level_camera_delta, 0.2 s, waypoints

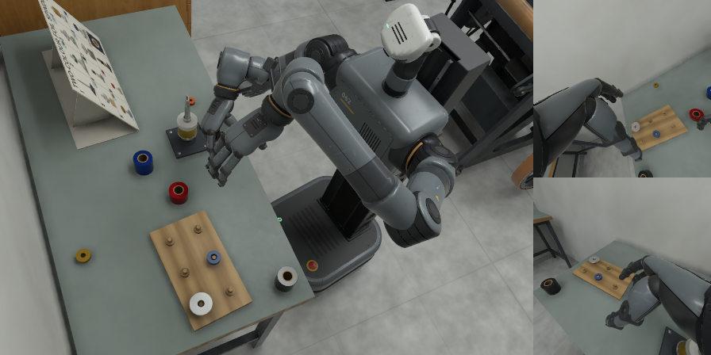R 42 1053 685, 38 85 -38, -76 5 -65, 49, tips 17 2 124, 28 91 125, 6 44 75, -13 40 66. L 57 823 521, 0 100 0, 83 0 56, 96, tips 17 13 122, 29 -106 123, 6 -107 125, -18 -107 121. Base. Camera 2058, 12 86 50, 99 -14 0

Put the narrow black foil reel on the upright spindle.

R509506488501500500500t500500500i500500500m500499499r500500500 L501499500500500500500 B500500500
